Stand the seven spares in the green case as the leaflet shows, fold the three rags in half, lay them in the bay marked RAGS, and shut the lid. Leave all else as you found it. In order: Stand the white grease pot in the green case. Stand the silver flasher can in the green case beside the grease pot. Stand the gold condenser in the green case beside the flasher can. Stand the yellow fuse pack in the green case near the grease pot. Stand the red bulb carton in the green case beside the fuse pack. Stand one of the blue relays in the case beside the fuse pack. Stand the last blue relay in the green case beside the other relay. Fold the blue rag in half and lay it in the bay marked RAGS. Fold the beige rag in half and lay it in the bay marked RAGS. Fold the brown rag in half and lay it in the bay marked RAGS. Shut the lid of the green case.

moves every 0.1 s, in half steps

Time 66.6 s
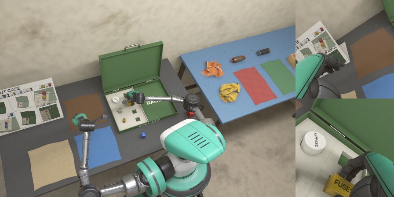C556 R519902500500600500465500594028t515523625i524566626m506566625r490543555l478542551e613850472 L453842418500600500552500415096t515512623i521394624m504394625r487393622l472396602e469832321

R500506500
R500510500
R500500500
hold
hold
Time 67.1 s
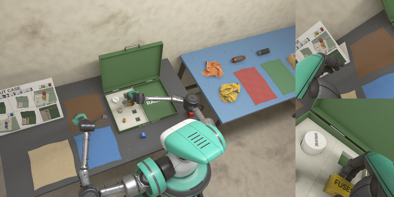C556 R518902500500600500465500594028t514523624i524565626m506566625r490543555l478542551e613850472 L453842418500600500552500415096t515512623i521394624m504394625r487393622l472396602e469832321

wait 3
Rt501508498i499496499m500497499
Rt500502500i500499500m500499500
Rt500499500i500501500m500501500
Rt500499500i500502500m500502500
Rt500498500i500502500m500502500
Rt500498500i500503500m500503500
Rt500494500i500509500m500507500r500499502l500499501
Rt501496500m500507500r500496503l501497503
